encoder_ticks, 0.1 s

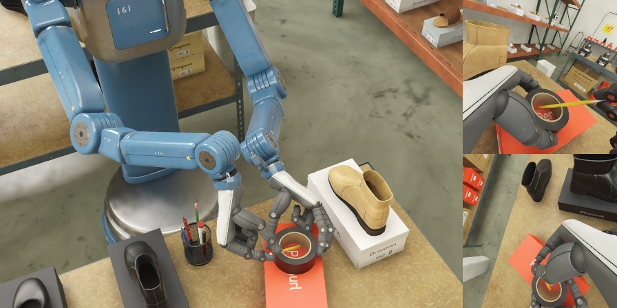R joints 62 0 -38 63 22 -87 142, 1005 57 219, 54 63 -56, 11 -71 -69, 0, tips 22 55 177, 23 78 178, 9 64 89, -14 60 79, -31 59 72. L joints 33 14 -28 91 -11 -65 107, 959 148 126, 67 -44 -60, -55 -84 0, 107, tips 22 -2 177, 34 -130 178, 9 -131 178, -14 -61 79, -31 -59 72. Torso joints 500. Camera 1715 -282 1417, -64 23 -73, 38 92 -5
2753,2048,1611,2768,2303,1061,3667,0,22,55,177,23,78,178,9,64,89,-14,60,79,-31,59,72,2427,2202,1729,3079,1926,1309,3260,107,22,-2,177,34,-130,178,9,-131,178,-14,-61,79,-31,-59,72,500

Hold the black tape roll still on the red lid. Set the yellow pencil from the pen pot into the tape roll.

2741,2048,1629,2757,2322,1079,3656,1,24,65,173,25,69,175,9,64,89,-14,61,79,-30,59,73,2427,2202,1729,3079,1926,1308,3260,92,22,-15,178,34,-124,179,9,-125,178,-14,-61,79,-31,-59,72,500
